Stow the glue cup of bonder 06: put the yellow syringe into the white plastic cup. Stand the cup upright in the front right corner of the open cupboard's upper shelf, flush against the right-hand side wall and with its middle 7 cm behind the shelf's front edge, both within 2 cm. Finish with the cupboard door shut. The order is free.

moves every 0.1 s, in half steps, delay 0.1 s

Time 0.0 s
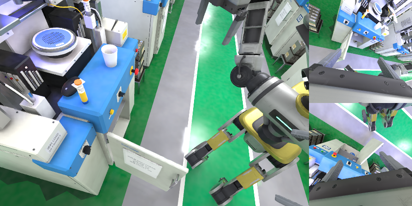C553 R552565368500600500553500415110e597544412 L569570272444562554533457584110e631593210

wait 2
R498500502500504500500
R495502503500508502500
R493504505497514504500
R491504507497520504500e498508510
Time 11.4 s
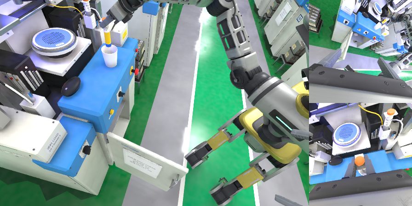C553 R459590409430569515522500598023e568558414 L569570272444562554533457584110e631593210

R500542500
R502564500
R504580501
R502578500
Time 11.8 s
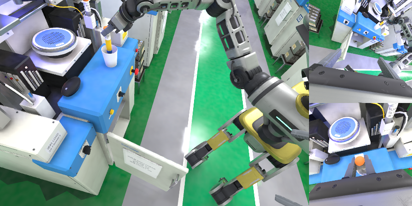C553 R459601409430569515522500598023e568559416 L569570272444562554533457584110e631593210

R502566500
R502548498
R502532498
R500514500
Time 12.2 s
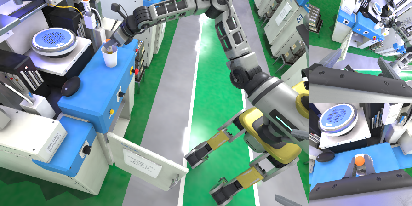C553 R459615409430569515522501598023e567562417 L569570272444562554533457584110e631593210

R500504500
hold
hold
R500500500500500500540
R500500500500500500540
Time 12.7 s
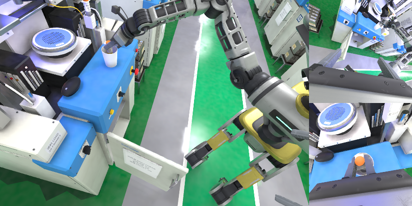C553 R459615409430569515522500598038e566562417 L569570272444562554533457584110e631593210

R500500500500500500540
R500500500500500498530
hold
hold
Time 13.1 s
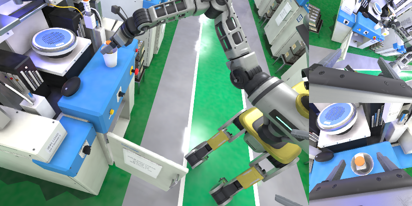C553 R459615409430570515522500598094e566562417 L569570272444562554533457584110e631593210

R500506500501500504500
R502520500503500509500
R504532501502500511500
R504540499504500513500
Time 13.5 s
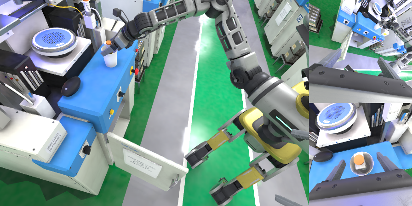C553 R459618409427567516522500598094e567561416 L569570272444562554533457584110e631593210

R503540496502500512500
R502532498
R502522500
hold
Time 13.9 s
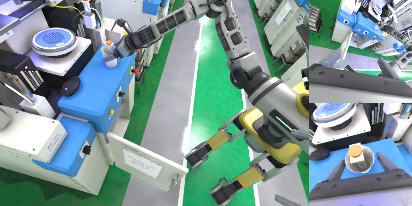C553 R460625408423562517522500598094e566561416 L569570272444562554533457584110e631593210

hold
hold
R500500500500500500463
hold
hold
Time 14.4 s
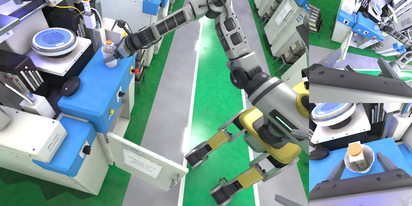C553 R460626408423562517522500598089e566562416 L569570272444562554533457584110e631593210

hold
hold
hold
R500480500500500500492
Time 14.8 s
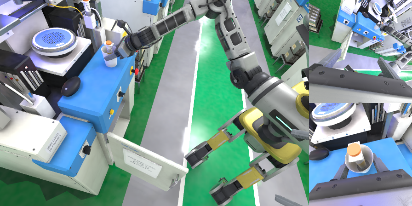C553 R460626408423562517522500598064e566562416 L569570272444562554533457584110e631593210

R504458499e514474486
R528450490500502500500
R554458481500506500500e546470506
R577478474500510500500e554492531
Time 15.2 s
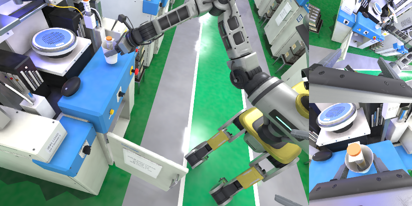C553 R463619407423562517522500598064e569557414 L569570272444562554533457584110e631593210

R590498468500512500500e554506539
R595506465500512500500e549514536
R593504465500512498500e544508528
R593506467500512498500e537510524
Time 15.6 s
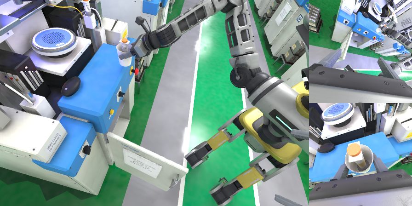C553 R481617401424561523530500595064e581557422 L569570272444562554533457584110e631593210

R588506468500510500500e532506517
R571504475500508500500e522510516
R547502484500506500500e510516516
R524502492e502514511
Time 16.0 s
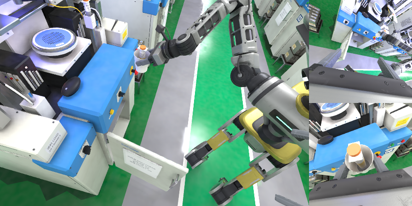C553 R500618394427561529537500593064e588559426 L569570272444562554533457584110e631592210

R507500497e499506504
Re498502500
hold
R500500500
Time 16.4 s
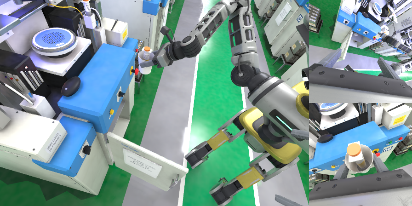C553 R502618393427562530538500593064e589561427 L569570272444562554533457584110e631593210

R500504500 L500504500
R500514500e500514500 L500514500e500514500
R500524500e500526498 L500524500e500524502
R500532500e500534498 L500532500e498532502
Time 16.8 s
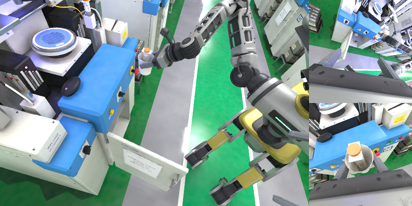C553 R503621393427562530538500593064e588562427 L569572272444562554533457584110e631594210

R500538500e498538500 L500538500e500538500
R500548500e496542501 L500548500e502544498
R500548500e494544501 L500550500e502546498
R500542500e498540500 L500542500e500542498
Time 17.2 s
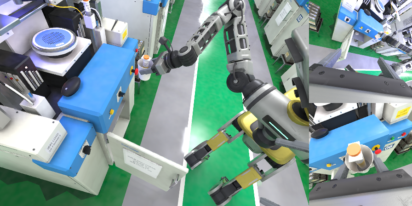C553 R502631393427562530538500593064e588573428 L569583272444562554533457584110e632605209

R502538500e500538498 L500538500e500538500
R502536500e500538498 L500536500e500536500
R500538500e498538500 L500538500e500538500
R500536500e498538500 L500538500e500538500
